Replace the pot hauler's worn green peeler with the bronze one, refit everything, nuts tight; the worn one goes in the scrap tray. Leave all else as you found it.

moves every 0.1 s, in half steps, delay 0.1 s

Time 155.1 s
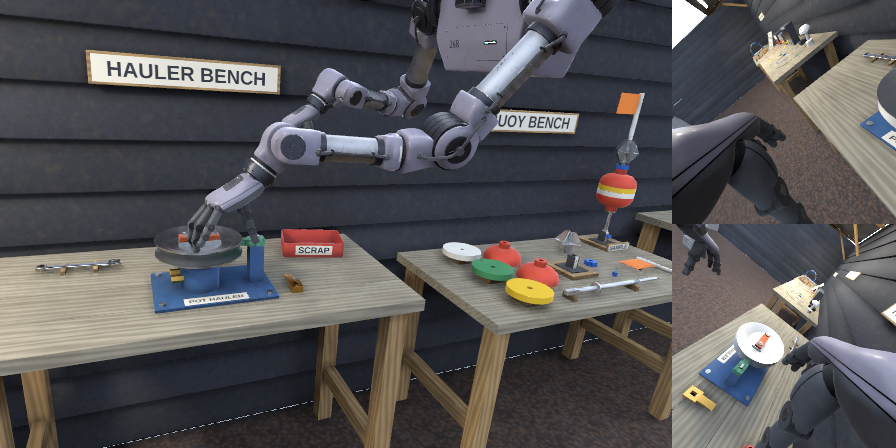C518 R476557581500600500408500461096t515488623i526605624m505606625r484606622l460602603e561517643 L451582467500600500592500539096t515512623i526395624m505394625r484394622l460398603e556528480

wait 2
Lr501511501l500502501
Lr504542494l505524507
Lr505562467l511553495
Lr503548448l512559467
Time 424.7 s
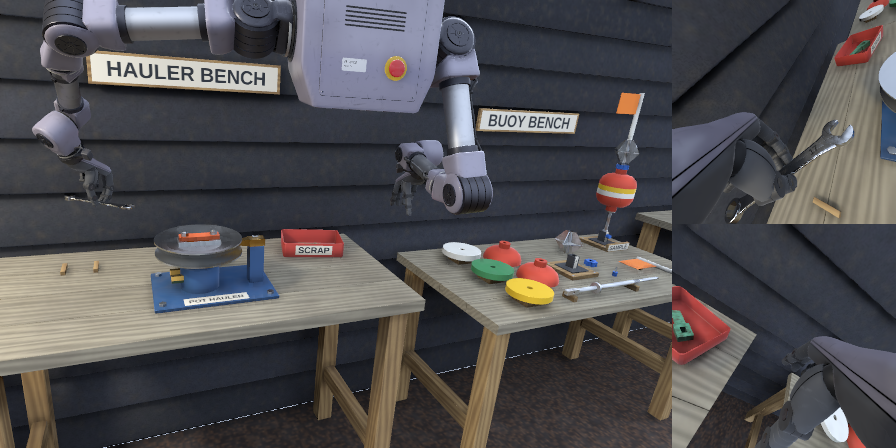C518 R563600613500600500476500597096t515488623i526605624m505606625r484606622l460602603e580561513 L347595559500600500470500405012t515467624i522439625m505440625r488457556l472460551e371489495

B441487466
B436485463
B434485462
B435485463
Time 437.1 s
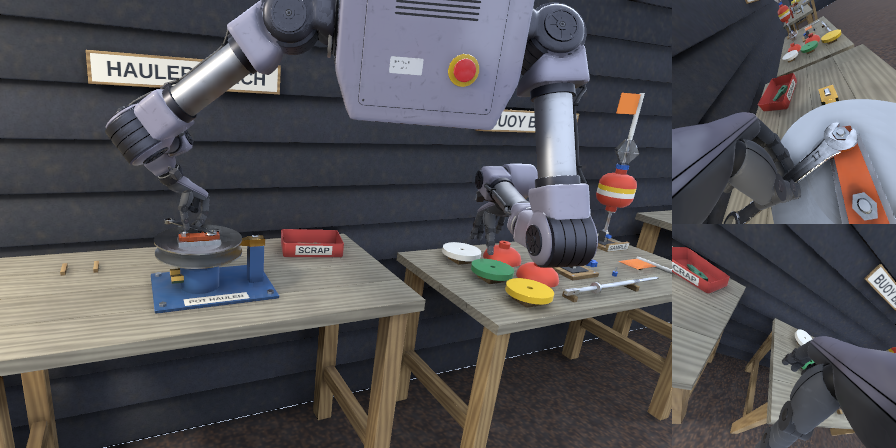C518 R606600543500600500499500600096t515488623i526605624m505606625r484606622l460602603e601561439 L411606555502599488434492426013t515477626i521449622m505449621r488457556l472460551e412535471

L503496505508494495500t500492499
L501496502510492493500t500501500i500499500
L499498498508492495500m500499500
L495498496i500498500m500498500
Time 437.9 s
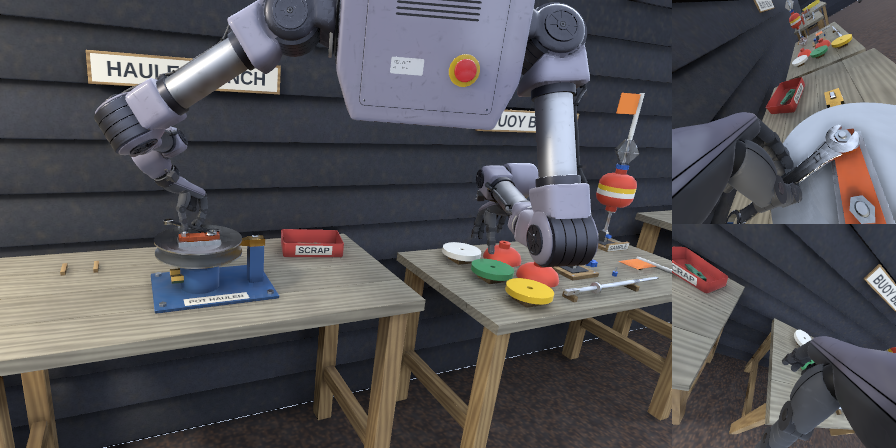C518 R607600544500600500499500600096t515488623i526605624m505606625r484606622l460602603e601561439 L410605555507600495438500422019t515481625i521446622m505447621r488457556l472460551e408529467

L494500494t500494499i501492502m500491503r500501505l500501505
L494502494502496499500t500493500i500494502m500495502r500501505l500501505
L495502496503496498500t500495500i500496501m500497501r500501505l500501504
L496502493
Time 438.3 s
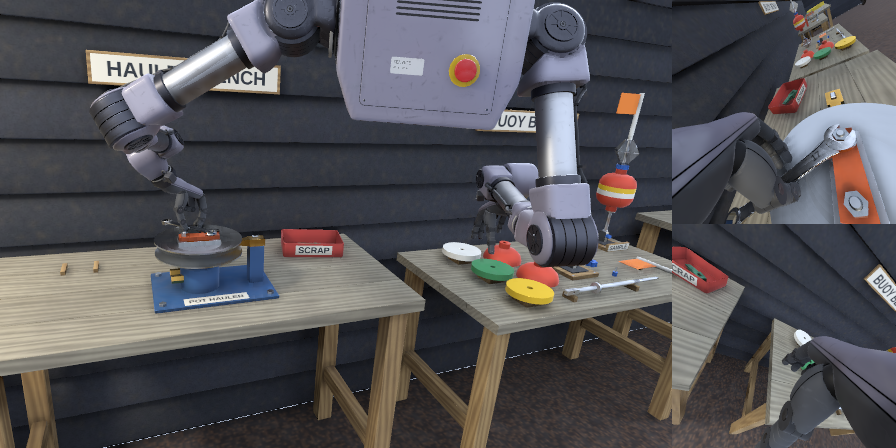C518 R607600544500600500499500600096t515488623i526605624m505606625r484606622l460602603e601561439 L409605554509600496440502420026t515477624i522435625m505435625r489459562l473462557e407527466

L497502495503498498500
L498500497l500500501
hold
L500500500
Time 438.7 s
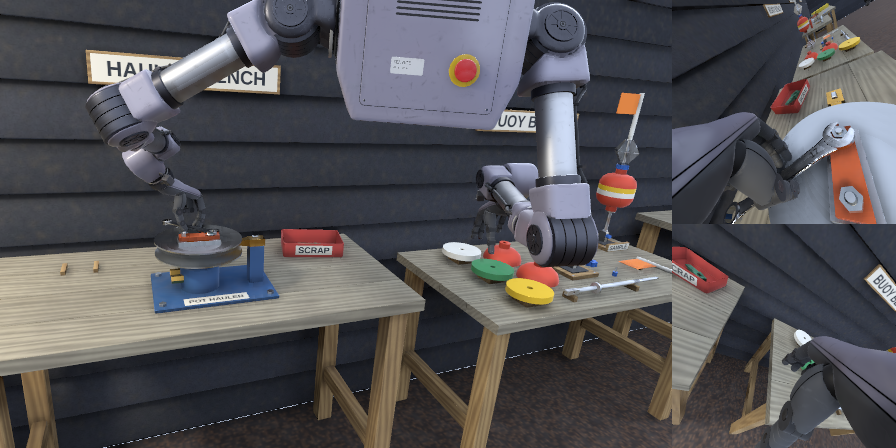C518 R607600543500600500499500600096t515488623i526605624m505606625r484606622l460602603e601561439 L409606553510599498441505419025t515474625i522433625m505434625r489460566l473462559e406525465

hold
hold
hold
L496500498500498500500
L495500496500496500500
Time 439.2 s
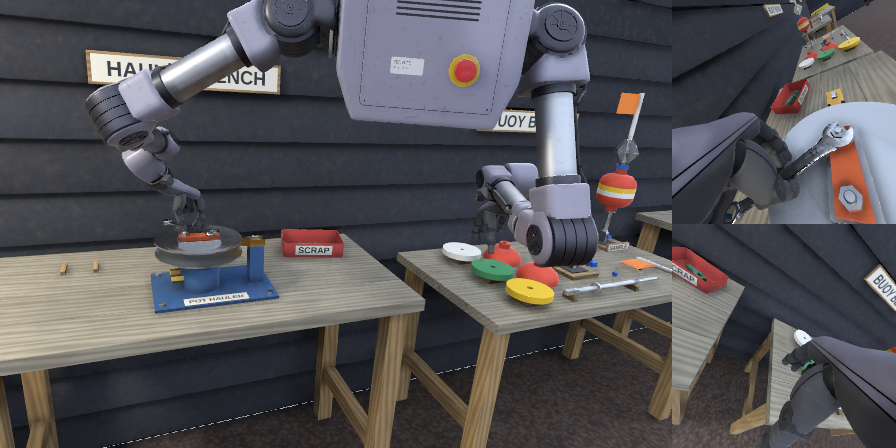C518 R607600543500600500499500600096t515488623i526605624m505606625r484606622l460602603e601561439 L409606553510599498441505419025t515474625i522433625m505433625r489460566l473462560e406525465

hold
L499500498500498500500
hold
hold
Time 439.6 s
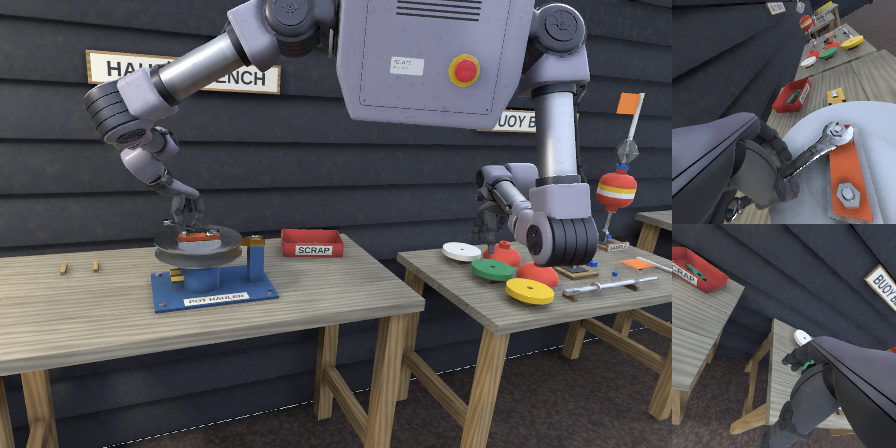C518 R607600544500600500499500600096t515488623i526605624m505606625r484606622l460602603e601561439 L408606552510599499443505418025t515474625i522433625m505433625r489460566l473462560e405524464

Lt500498500i500502500m500501500
Lt500494500i500505500m500505500
hold
Lt500495500i500505500m500505500
Lt500495500i500505500m500505500
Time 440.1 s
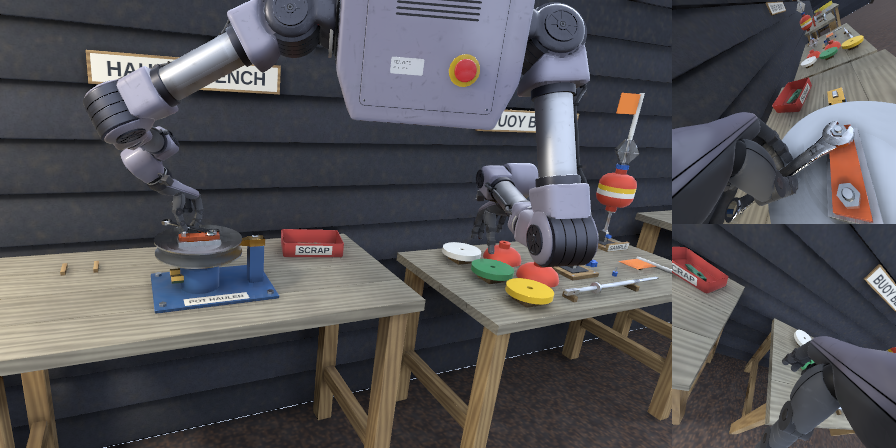C518 R607600544500600500499500600096t515488623i526605624m505606625r484606622l460602603e601561439 L408606552510599499443505418016t515469625i522437625m505438625r489460566l473462560e405524464

Lt500498499i500501499m500501499
L500500500t500493498i500502499m500502499r500500499l500500499
Lt501491497i500503498r500500497l500500497
Li500504499m500503499
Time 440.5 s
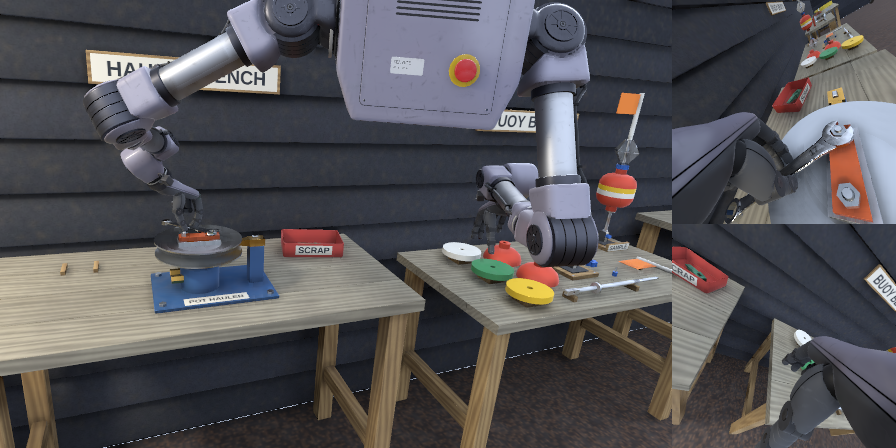C518 R607600543500600500499500600096t515488623i526605624m505606625r484606622l460602603e601561439 L408606552510599499443505418014t515468624i522438625m505439625r489460565l473462559e405524464

Lt501493498r500500497l500500498
Lm500504498r500500497l500500498
Ll500500498
Lr500500497l500500498
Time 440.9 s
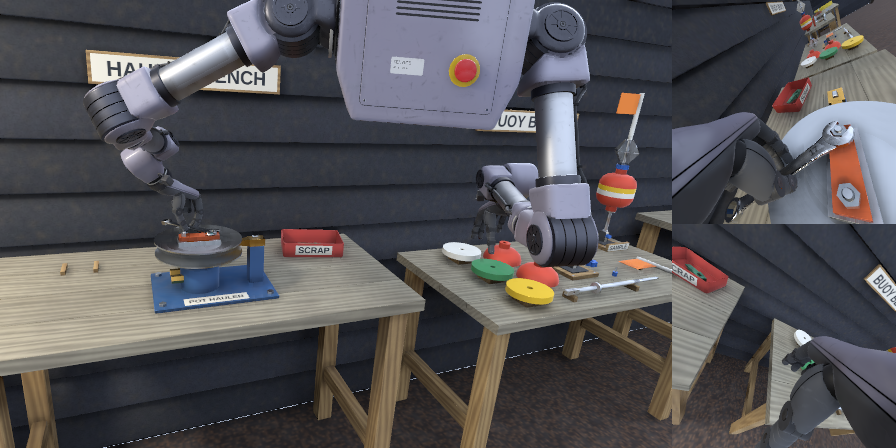C518 R607600543500600500499500600096t515488623i526605624m505606625r484606622l460602603e601561439 L408606552510599499443505418014t515468624i522438625m505439625r489460560l473462555e405524464

Lt501491498i500505499r500499498l500499498
L495496503t502484495i499508497m500507497
L489494505501500502500t502479492i499511496m500510496r500499498l500499498
L486494504502500503500r500499498
L488494503503500505500l500499498
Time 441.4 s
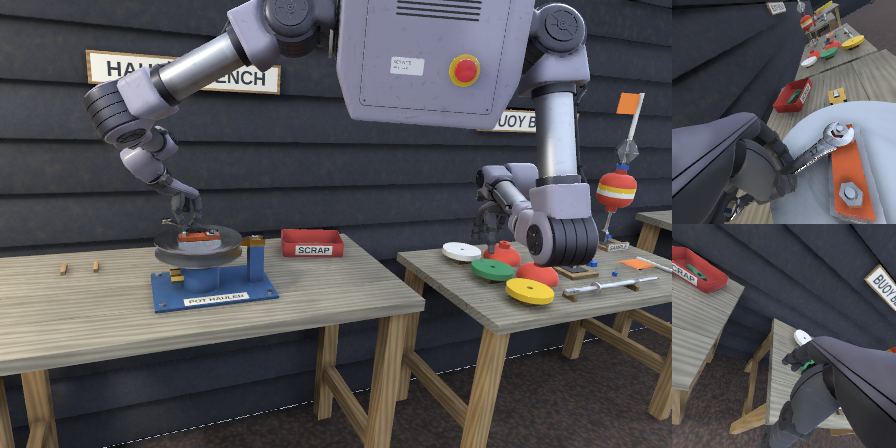C518 R607600543500600500499500600096t515488623i526605624m505606625r484606622l460602603e601561439 L408606553510599499443505418013t515467624i522439625m505439625r488459558l473461553e405524464

L480486506505500508500r500499499
L473478510508502512500l500499499
L475478514505514508500
L486482516504528502500
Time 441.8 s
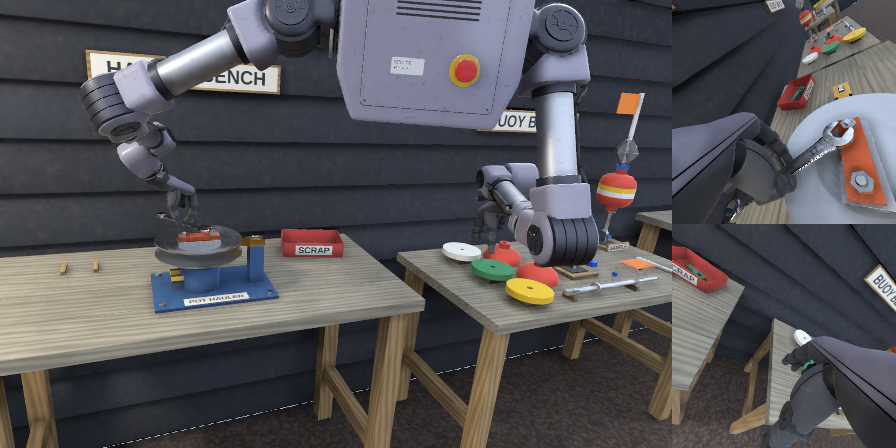C518 R607600543500600500499500600096t515488623i526605624m505606625r484606622l460602603e601561439 L403603554504600503442505418012t515467624i522439625m505439625r488457556l472460551e403520464

L498486518502536499500
L502490518500540500500
L505494516500540500500
L505496516500540500500
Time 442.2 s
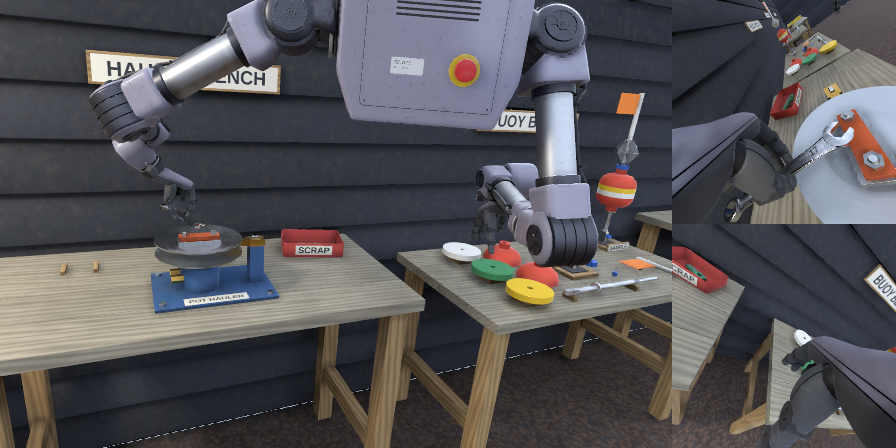C518 R607600543500600500499500600096t515488623i526605624m505606625r484606622l460602603e601561439 L401600558504600503425505434012t515467624i522439625m505439625r488457556l472460551e405525471

L505496516498540501500
L506494517498540501500
L508496516498540501500
L507498515500540500500
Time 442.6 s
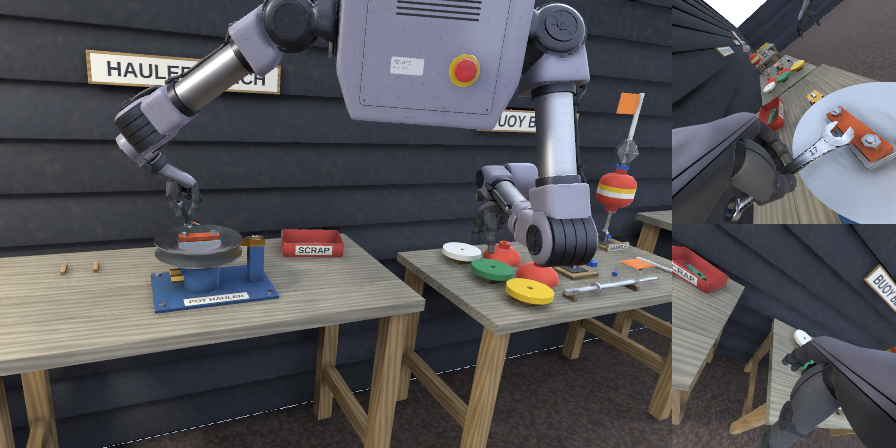C518 R607600543500600500499500600096t515488623i526605624m505606625r484606622l460602603e601561439 L403599561505600502409505458012t515467624i522439625m505439625r488457556l472460551e411532483

L506500513500540500500
L508504512498538501500
L511514502498528501500
L511522495498518501500
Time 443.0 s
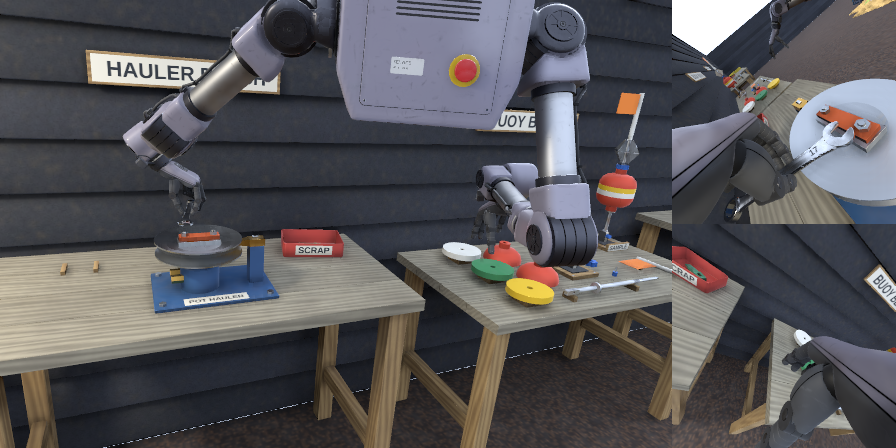C518 R607600544500600500499500600096t515488623i526605624m505606625r484606622l460602603e601561439 L404599564505600501401505485012t515467624i522439625m505439625r488457556l472460551e418535497

L507518493
L503508498500502500500t504480493
hold
hold
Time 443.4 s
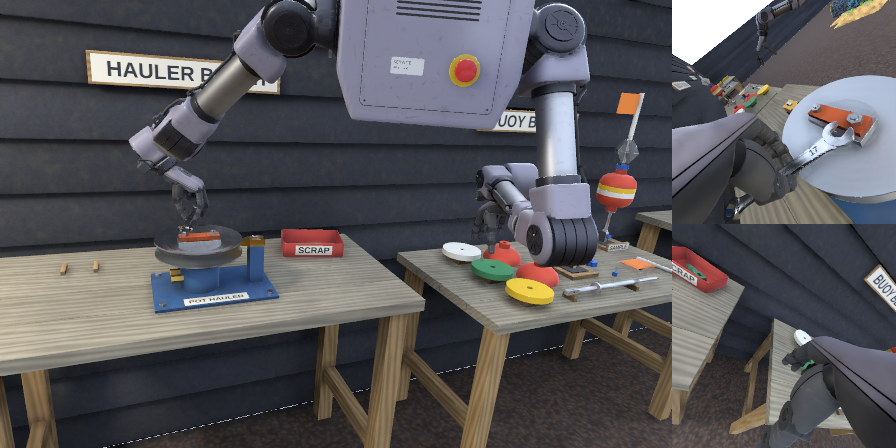C518 R607600544500600500499500600096t515488623i526605624m505606625r484606622l460602603e601561439 L406603563505600500400505494012t515467624i522439625m505439625r488457556l472460551e421537500

hold
hold
hold
L499500498500502500500
L502502496
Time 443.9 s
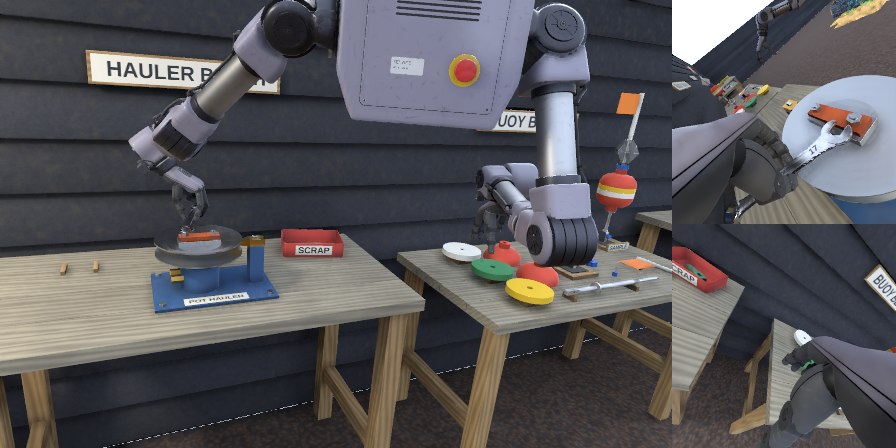C518 R607600543500600500499500600096t515488623i526605624m505606625r484606622l460602603e601561439 L406603563505600500400505494012t516467624i522439625m505440625r488457556l472460551e421537500

L504506495501504497500
L504506495502506496500t501480493
L504504495
L504502495
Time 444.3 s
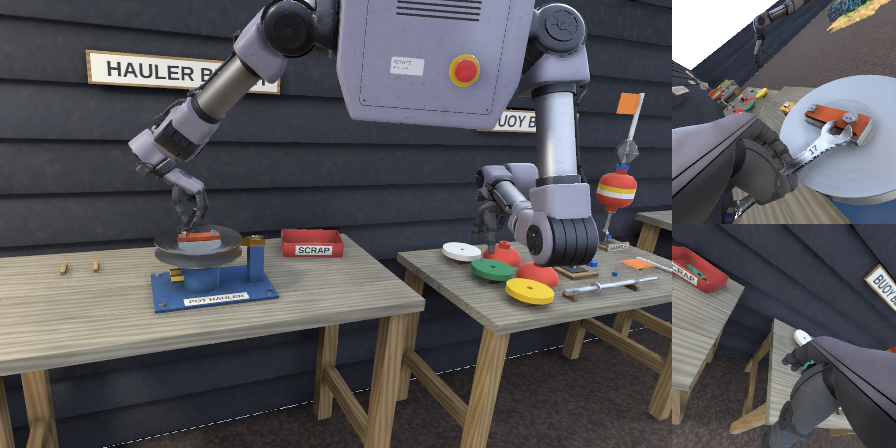C518 R607600544500600500499500600096t515488623i526605624m505606625r484606622l460602603e601561439 L407604562507600501400507497012t516467624i522439625m505440625r488457556l472460551e421537500

L503500493
L501498494
L497498492
L496500493
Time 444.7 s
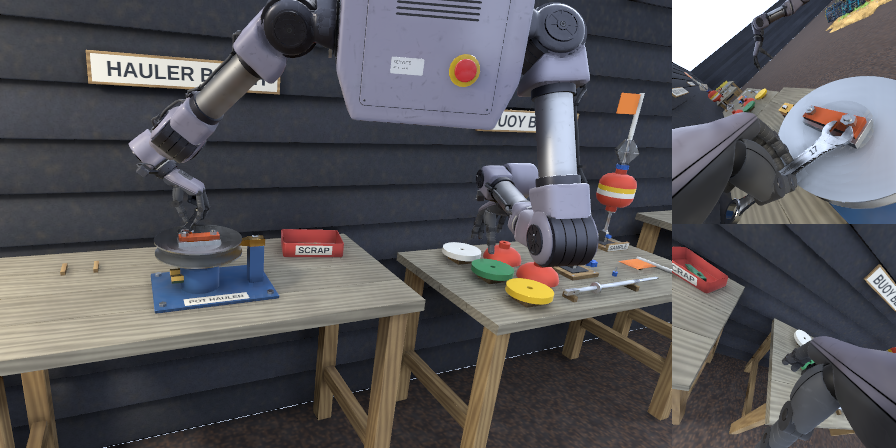C518 R607600544500600500499500600096t515488623i526605624m505606625r484606622l460602603e601561439 L407604560507600501400507497012t515467624i522439625m505440625r488457556l472460551e421537498

L492500495
L492500495500498500500
L490498495500494500500
L490498495500490500500
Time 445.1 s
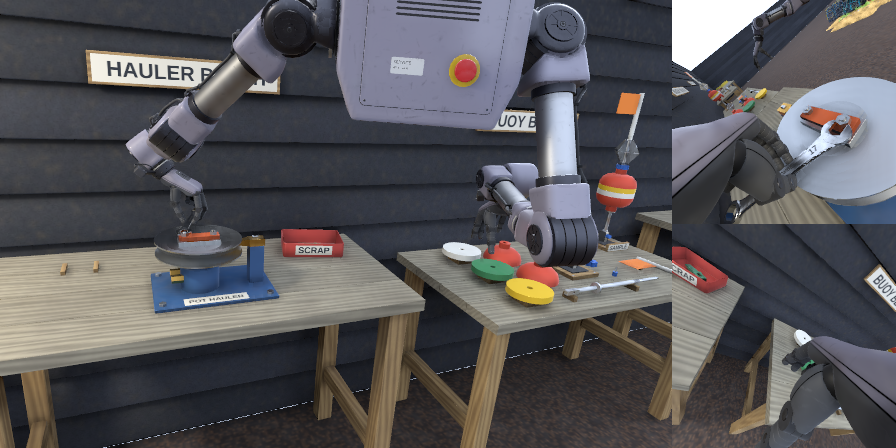C518 R607600544500600500499500600096t515488623i526605624m505606625r484606622l460602603e601561439 L406604559507600501400507496012t515467624i522439625m505440625r488457556l472460551e420537497

L488500493500486500500
L489500490500484500500
L489500490500484500500
L490502488499484498500
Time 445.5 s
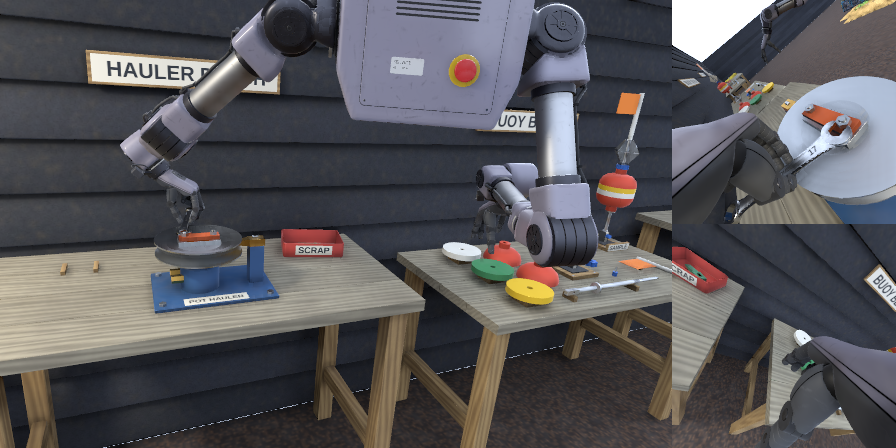C518 R607600544500600500499500600096t515488623i526605624m505606625r484606622l460602603e601561439 L404604559507600502401507486012t515467624i522439625m505440625r488457556l472460551e417536493

L491502487499484498500
L495502484497484499500
L499500487500488500500
L502500489
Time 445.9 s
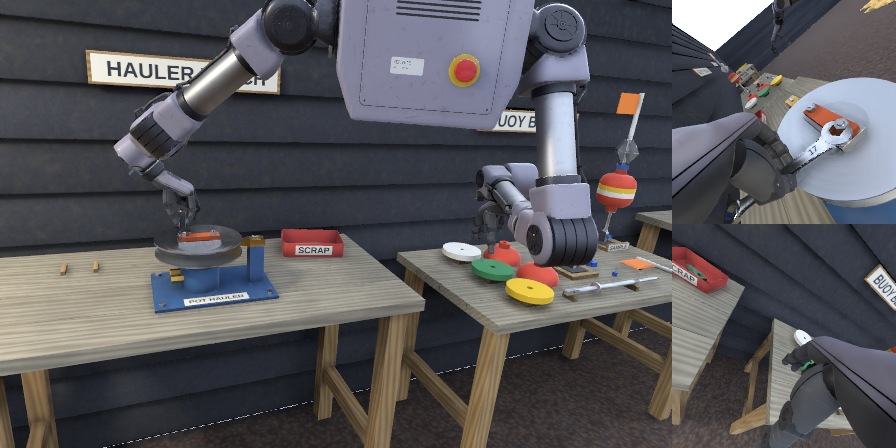C518 R607600543500600500499500600096t515488623i526605624m505606625r484606622l460602603e601561439 L402604557507600502403507476012t515467624i522439625m505440625r488457556l472460551e414535488

L503500491500498500500
L506498494
L504498495
L502500496
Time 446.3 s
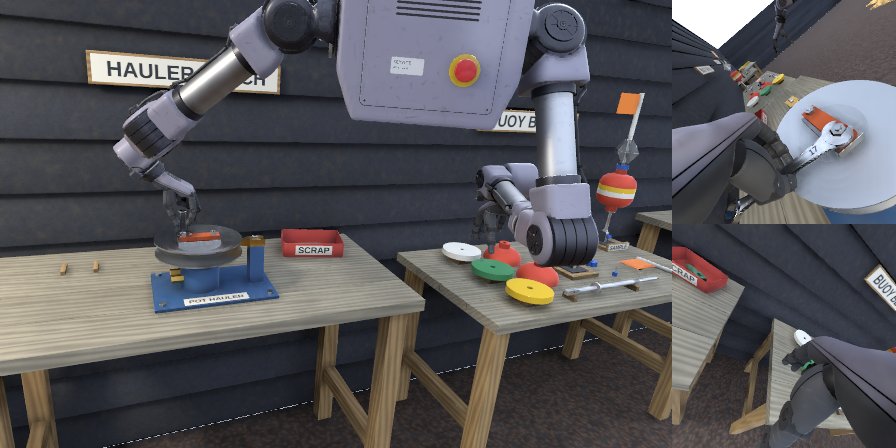C518 R607600544500600500499500600096t515488623i526605624m505606625r484606622l460602603e601561439 L403604555507600502404507473012t515467624i522439625m505440625r488457556l472460551e413534484

hold
L502500499
hold
hold
L503502501494500502500
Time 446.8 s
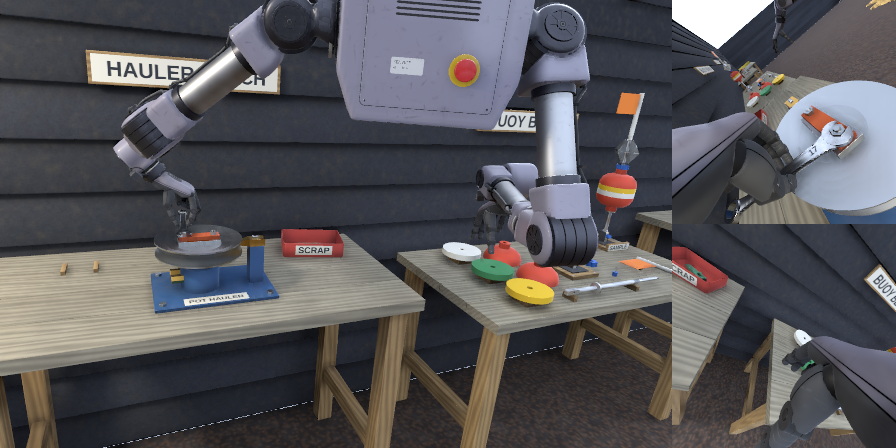C518 R607600544500600500499500600096t515488623i526605624m505606625r484606622l460602603e601561439 L403604554507600502404507473012t515467624i522439625m505440625r488457556l472460551e413534483

L504506502488500503500
L510510505484504505500
L518508505485510507500t504479493
L526506507490520507500
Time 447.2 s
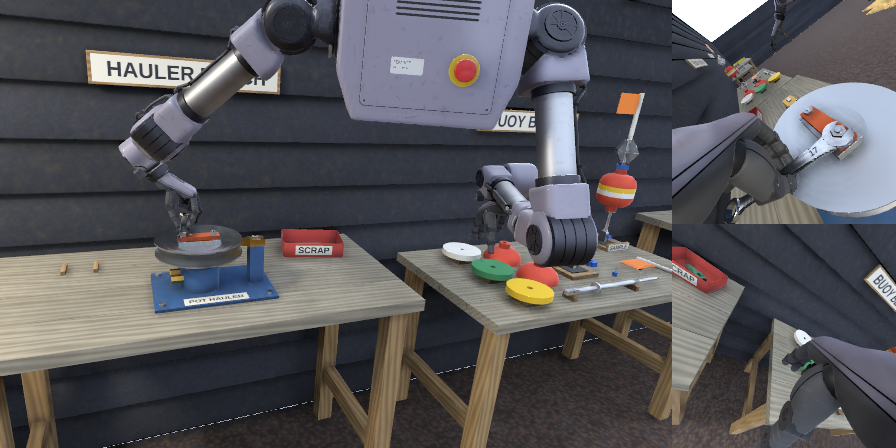C518 R607600544500600500499500600096t515488623i526605624m505606625r484606622l460602603e601561439 L404605555504600494403502475012t515468624i522440625m505440625r488457556l472460551e415536487

L535506506493526507500
L541506504494528506500i499508498m500507497
L544506502495530508500
L545506500497532507500i500505499m500505498
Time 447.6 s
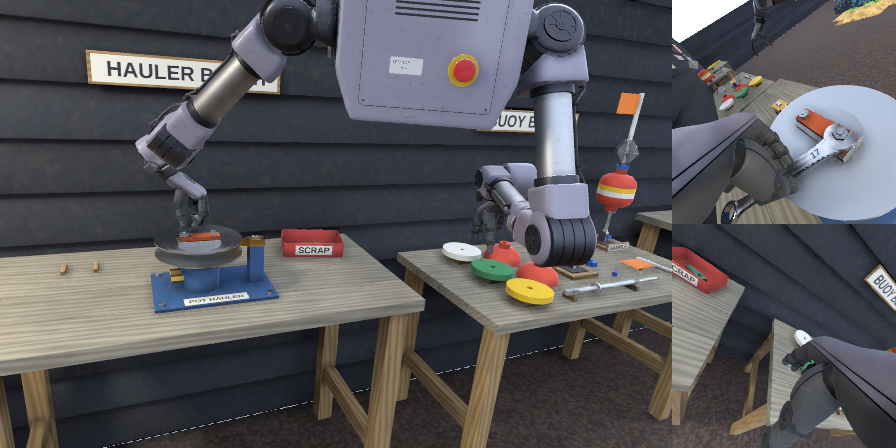C518 R606600544500600500499500600096t515488623i526605624m505606625r484606622l460602603e601561440 L408606556497599489400496492012t515471625i521443624m505443624r488457556l472460551e421540493

L547506498499530503500m500503498
L544506495500526500500t504474491i500503499m500502499
L539506494501520497500
L533506495501512497500i500502499
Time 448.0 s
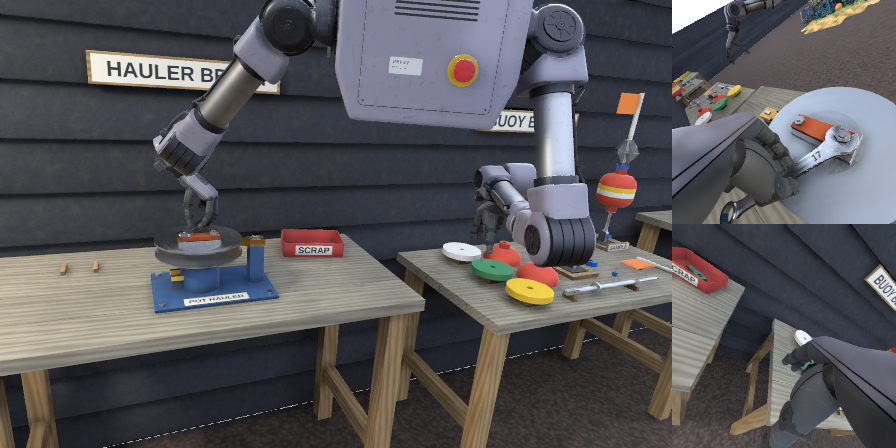C518 R606600544500600500499500600096t515488623i526605624m505606625r484606622l460602603e601561440 L414606556490599490401491511013t515473625i521445624m505445623r488457556l472460551e426544494

Lt504472491
Lt503471491i500504498m500503499
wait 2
L522506498500502496500m500502499
L524508496
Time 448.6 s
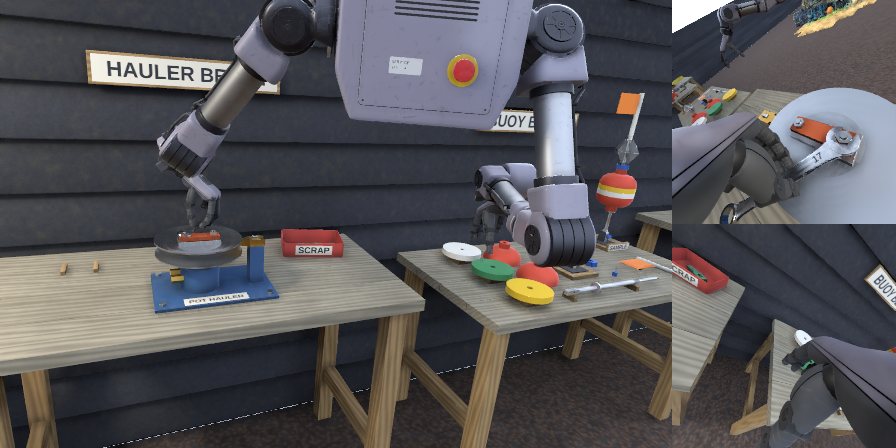C518 R606600544500600500499500600096t515488623i526605624m505606625r484606622l460602603e601561439 L415605555490599490401491515013t514475626i521447623m505446622r488457556l472460551e427545494

L525508498
hold
Lt503470490
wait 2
L513506499500496493500t501484497i500501500
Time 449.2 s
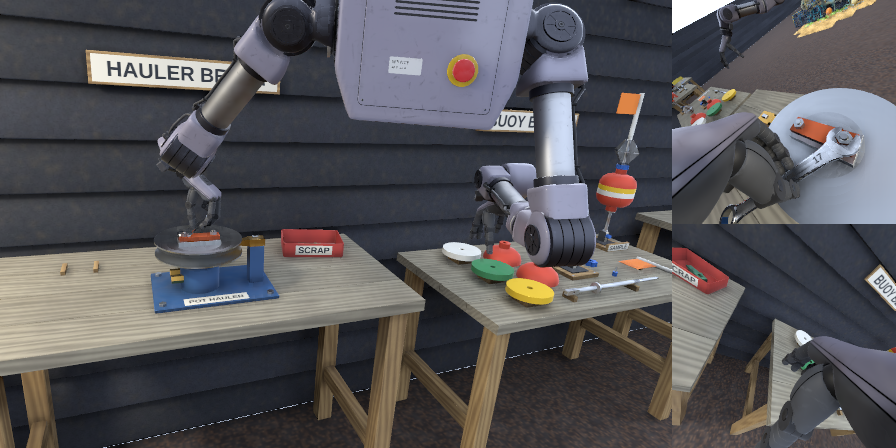C518 R606600544500600500499500600096t515488623i526605624m505606625r484606622l460602603e601561439 L415606555490599490402491515013t514476626i521448622m505447622r488457556l472460551e427545494

L503504498500492488500t500499500i500499500m500499500
L497504499500492488500t501500500
L493504500501494490500t501500500i500498500m500498500
L491502501501494494500
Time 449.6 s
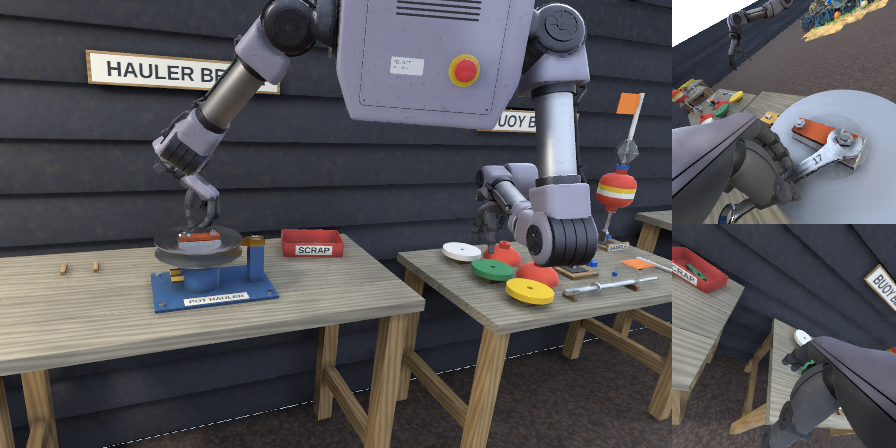C518 R607600543500600500499500600096t515488623i526605624m505606625r484606622l460602603e601561439 L415606555496599489401497511017t514479626i521447622m505447622r488457556l472460551e426543495

L491500501501496497500t500500499i500498500m500498500
L493500500501498497500t500503500i500495501m500495501
L493500500501498497500t500500499i501491502m500491502r500502504l500501504
L491500501501496497500t501497499i501491502m500491502r500501505l501503505
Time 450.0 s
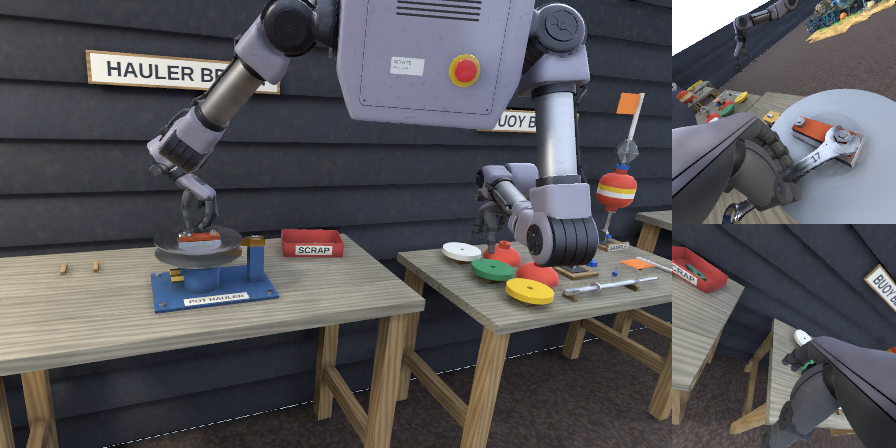C518 R607600544500600500499500600096t515488623i526605624m505606625r484606622l460602603e601561439 L413606555499599490400500508022t514479626i521442623m505442622r488457556l472460551e425542496

L491500501500496496500t501495499m500494502r500501505l501502506
L491500501i500496501m500497502r500501505l500501504
L491500501500498496500m500498501r500501505l500500503
L493502500500496496500t500499500
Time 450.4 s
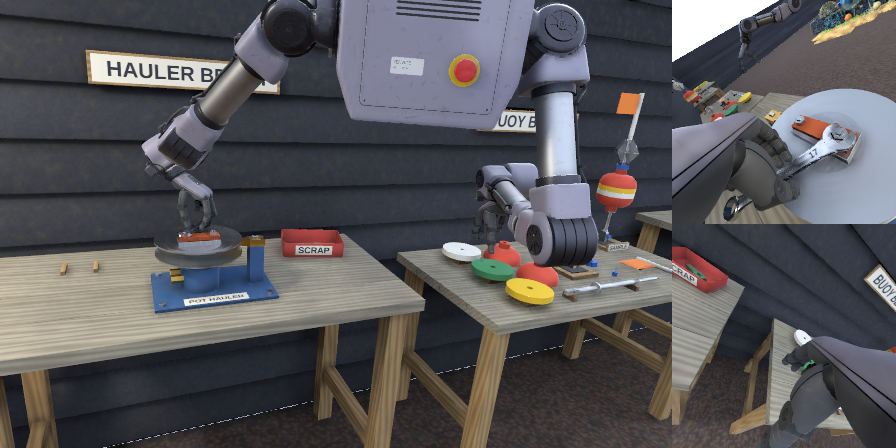C518 R607600544500600500499500600096t515488623i526605624m505606625r484606622l460602603e601561439 L411606555502599490400502506025t515475624i522434625m505434625r489459564l473462558e424541497

L493502500t500499500l500500501
hold
hold
hold
L501502502500504500500
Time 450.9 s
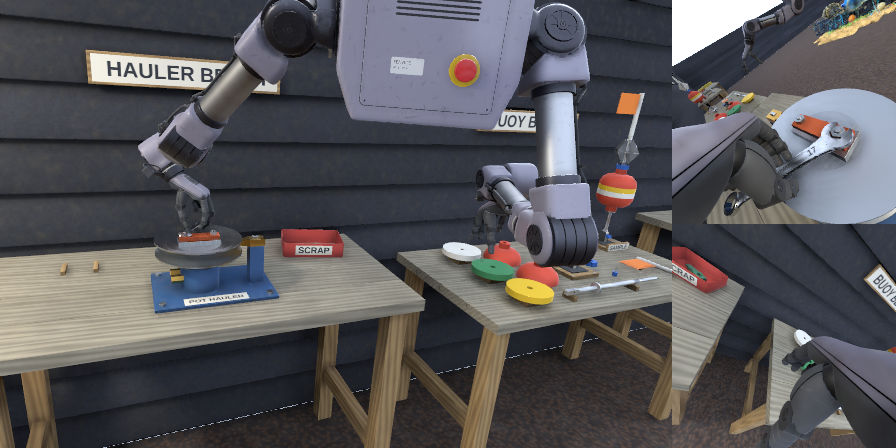C518 R607600544500600500499500600096t515488623i526605624m505606625r484606622l460602603e601561439 L410606556504599490400504504023t515472624i522434625m505433625r489460566l473462559e424540499

L504502502500510500500t499502500
hold
hold
Lt498502501
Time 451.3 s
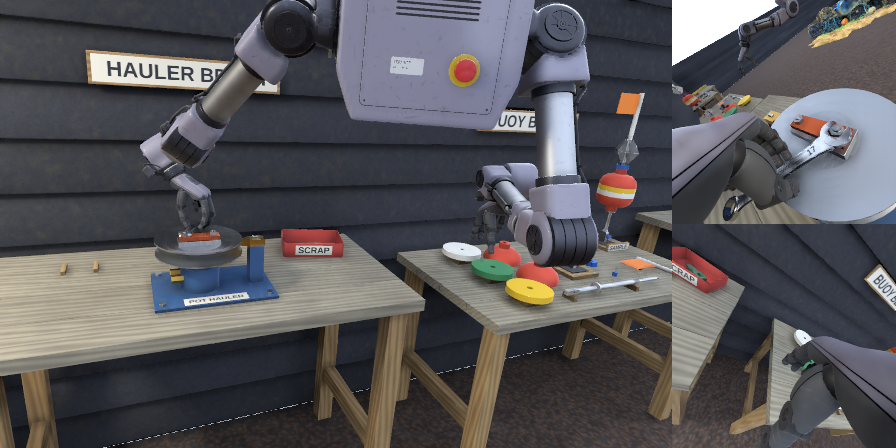C518 R607600544500600500499500600096t515488623i526605624m505606625r484606622l460602603e601561439 L411606556503599490400504509024t516472624i522434625m505433625r489460566l473462559e425540500

hold
Lt499501500i500501500m500502500
Lt499497500i500505500m500505500
Lt499495500m500505500
Lt499496500i500505500m500505500
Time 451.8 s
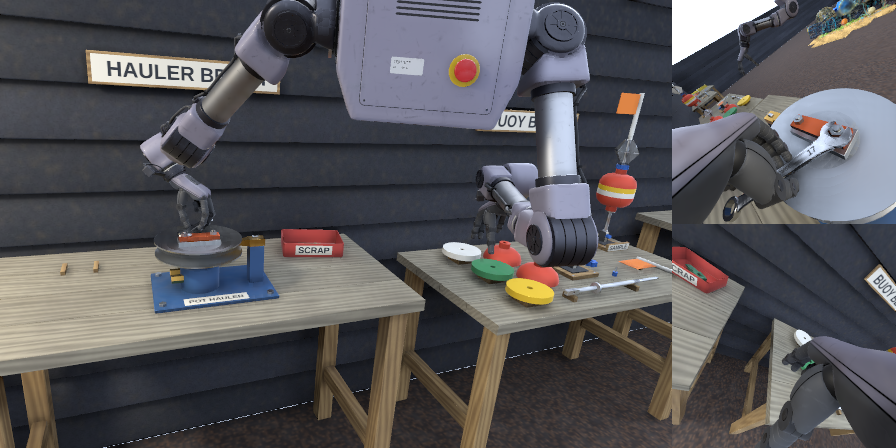C518 R607600543500600500499500600096t515488623i526605624m505606625r484606622l460602603e601561439 L411606556503599490400504509019t516471624i522436625m505436625r489460566l473462559e425540500

Lt500496500i500505500m500505500
Lt500499500i500501500m500501500
Lt500494499i500502499m500502499r500500499l500500499
Lt500493498i500503499m500502498r500500497l500500497
Lt500491497i500505498m500504498
Lt500492498r500500497l500500498
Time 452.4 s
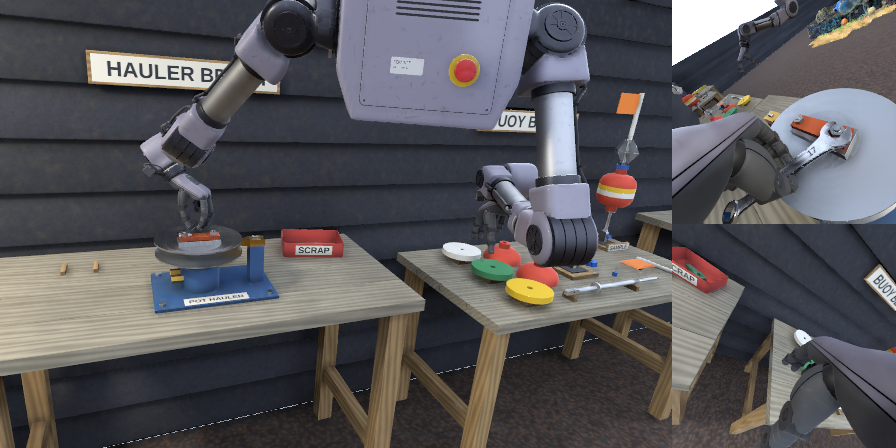C518 R607600544500600500499500600096t515488623i526605624m505606625r484606622l460602603e601561439 L411606556503599490400504509014t515468625i522438626m505439625r489460565l473462558e425540500

Lt500495499i500504499m500503499r500500497l500500498
hold
Lt500493498m500504499r500499498l500499498
L500500500t501490497i500505498m500505498r500499498
L499498506t501483495i499509498m500508497
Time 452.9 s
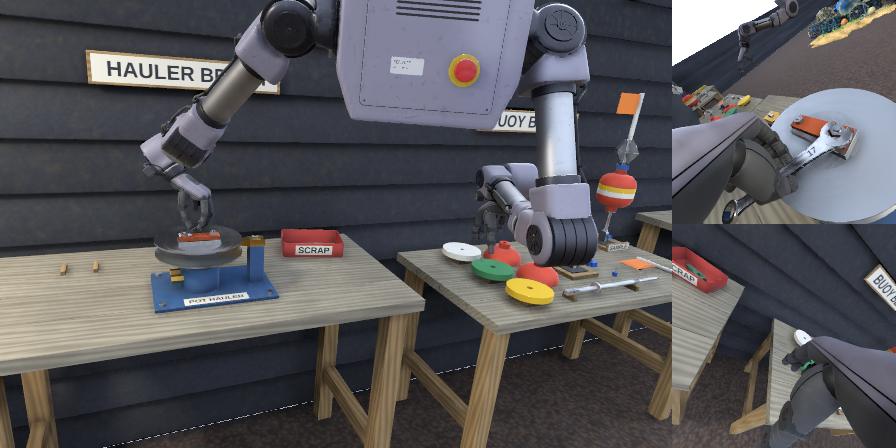C518 R607600543500600500499500600096t515488623i526605624m505606625r484606622l460602603e601561439 L411606556503599490400504509014t515468624i522439625m505439625r488459560l473462554e425540500

L498496511503500501500t501484495i499508498r500499498l500499498
L498494511504500502500r500499498
L497494509505500504500t502485495r500499498l500499498
L496492512510500505500r500499498
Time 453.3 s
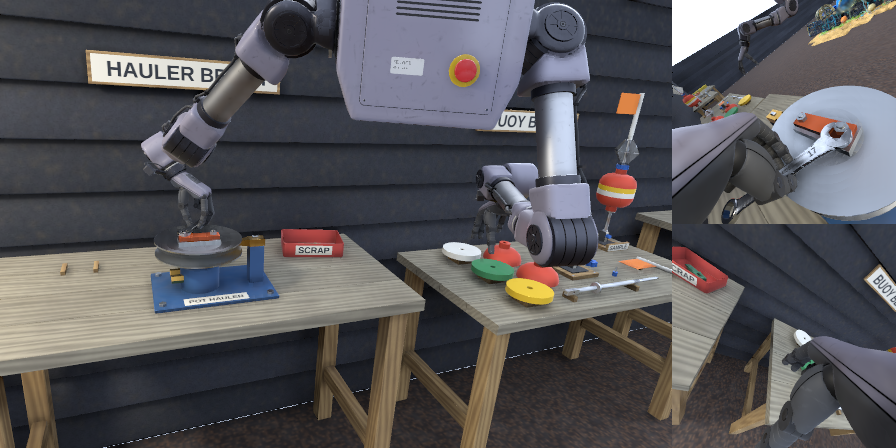C518 R607600544500600500499500600096t515488623i526605624m505606625r484606622l460602603e601561439 L410606558502600491400503509013t515467624i522439626m505439625r488458557l472461552e425540501

L495486518514498507500
L484478515512488507500
L470474510505478504500t502484495i499509497
L462480496501468502500t502482494i499510496m500509496
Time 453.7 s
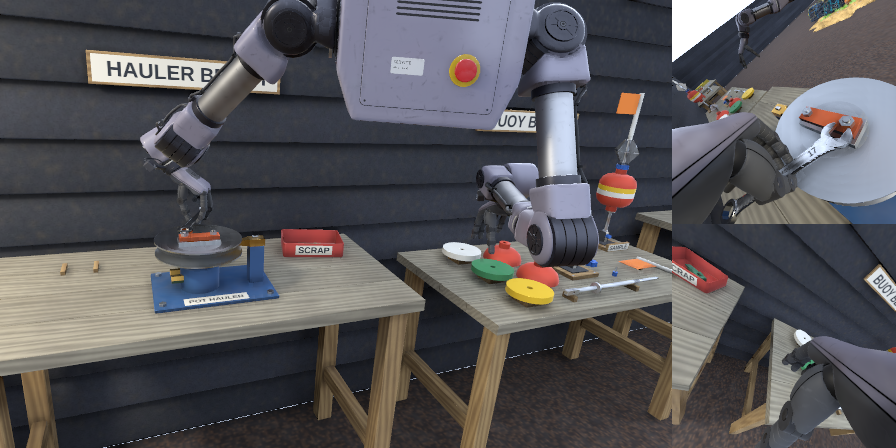C518 R607600543500600500499500600096t515488623i526605624m505606625r484606622l460602603e601561439 L408602561498600499400498503013t515467624i522439626m505440625r488457556l472460551e422540497

L459492481500464500500t502480493i499511496m500510495
L460500471500460500500t503479492i499511496m500511495
L460500471500460500500l500499499
L461498473500460500500
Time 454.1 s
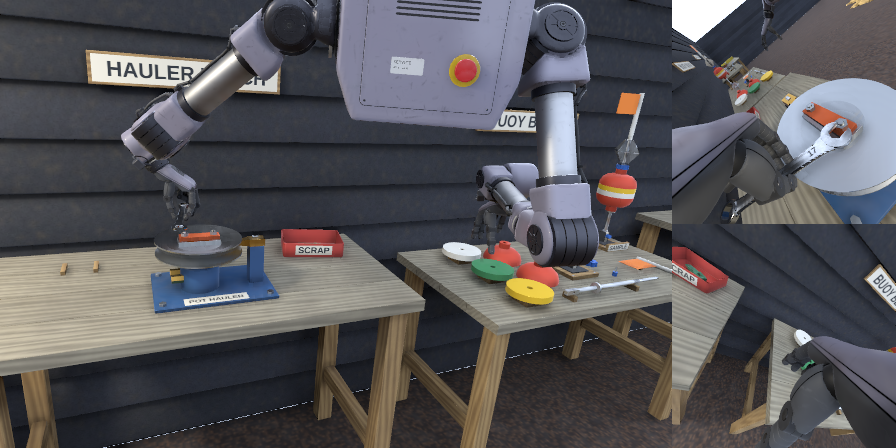C518 R607600543500600500499500600096t515488623i526605624m505606625r484606622l460602603e601561439 L400601557498600498403497477012t515467624i522439625m505440625r488457556l472460551e415535489

L459500474500460500500
L461504473500460500500
L465506475500462500500
L466510477500462500500
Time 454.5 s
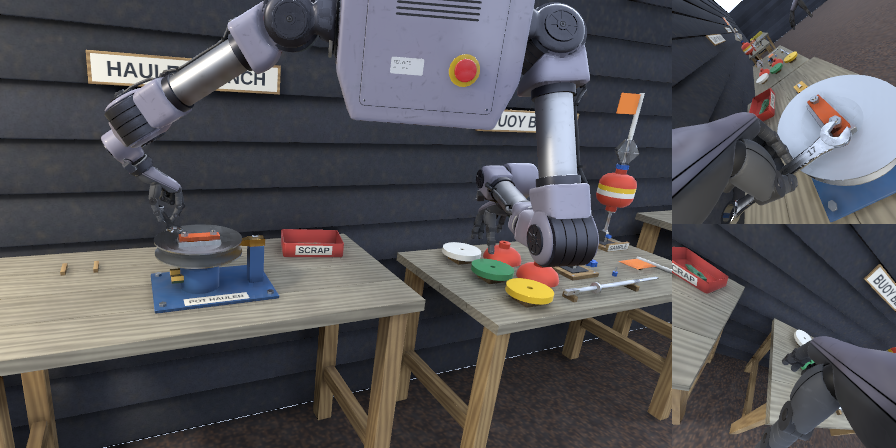C518 R607600543500600500499500600096t515488623i526605624m505606625r484606622l460602603e601561439 L392601552498600497413497451012t515467624i522439625m505440625r488457556l472459550e408528478

L467514478500460500500
L468518480500460500500
L471522481499460503500
L474524481499460503500
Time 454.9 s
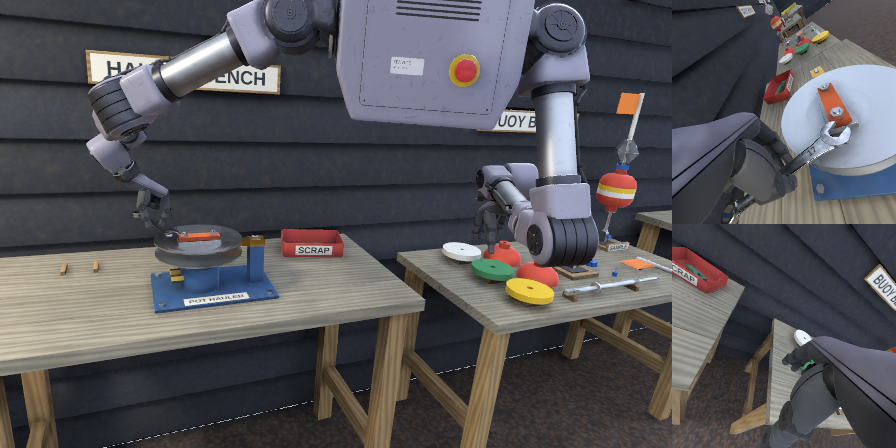C518 R607600543500600500499500600096t515488623i526605624m505606625r484606622l460602603e601561439 L385605547499600496430497429012t515467624i522439625m505440625r488457556l472459550e404522471

L475526483500460500500
L475528483500462500500
L477530484500462500500
L477534484499460503500t501483494i499510496m500509496
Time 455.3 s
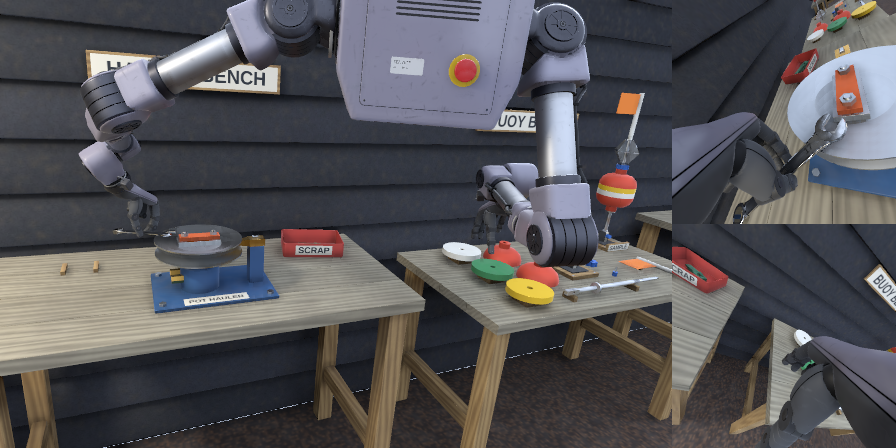C518 R607600544500600500499500600096t515488623i526605624m505606625r484606622l460602603e601561439 L380610544500600495453496412012t516466624i522440625m505440625r488457556l472459550e403520467

L479536485499460503500t501481494i499510497m500510496
L481536489501460502500t501490496
L480538487500460500500i500506498
L481538489500462500500t501490496i499507497m500503499
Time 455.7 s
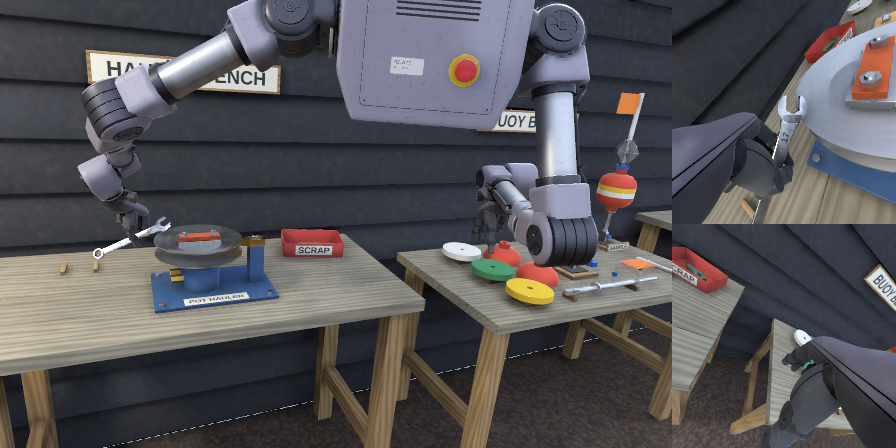C518 R607600543500600500499500600096t515488623i526605624m505606625r484606622l460602603e601561439 L376618541501600495480496402000t516455621i521445624m505447622r488457556l472459550e405523463

L484538489499464503500i499507498m500504499
L487532492499470503500
L490526492501476502500t501490496i499508498m500505498
L493514497501486502500m500505498
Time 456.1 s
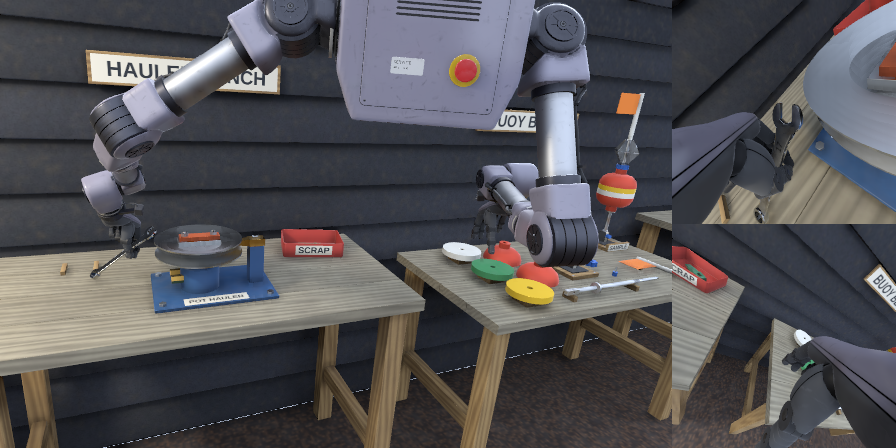C518 R607600543500600500499500600096t515488623i526605624m505606625r484606622l460602603e601561439 L373624538502600495502495400000t516454621i521445624m505448623r488457556l472459550e409530461

L497506499t502489496i499509497
Lm500505498
Lt502488495
Li499509496m500505497 B501500500
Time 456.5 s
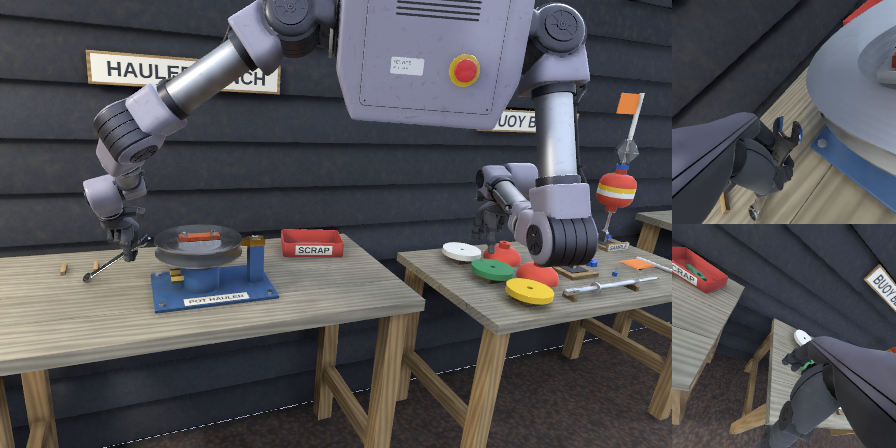C518 R607600544500600500499500600096t515488623i526605624m505606625r484606622l460602603e601561439 L372626538501600495508495400000t516454621i521446625m505449623r488457556l472459550e411532461

B506502504
B517505511
Lt502487495 B530509519
L497496507500498500500 B543513526
